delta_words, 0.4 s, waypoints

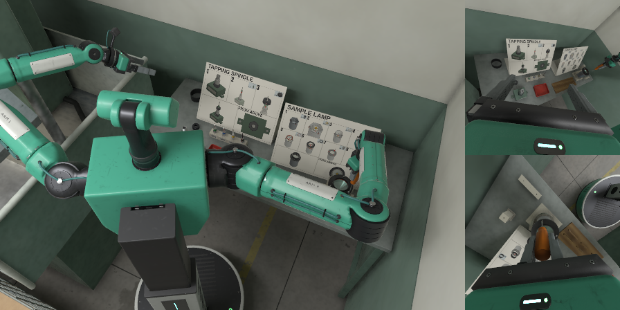R 468 1201 775, 0 100 -1, -87 0 -49, 25. L -335 938 1098, 76 58 31, 53 -27 -80, 110. Base. Camera 2283, -1 81 59, 100 1 0

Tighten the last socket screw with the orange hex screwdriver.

R left 1 cw 27 close 25 L up 1 tipaway 0 B500500500
